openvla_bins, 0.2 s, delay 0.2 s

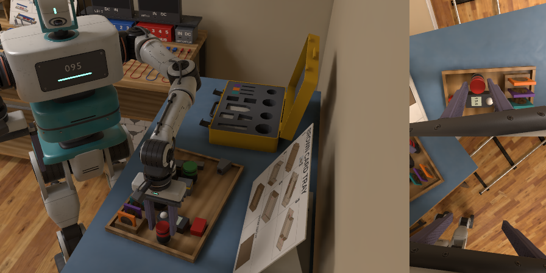R -489 96 1061, 0 80 60, -88 29 -38, 128. L -114 245 1121, 0 80 61, -95 -19 25, 50. Base. Camera 934, 0 -80 -60

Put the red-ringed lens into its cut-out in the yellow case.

128 128 128 128 128 128 255 128 128 128 128 128 128 20 128 128 128
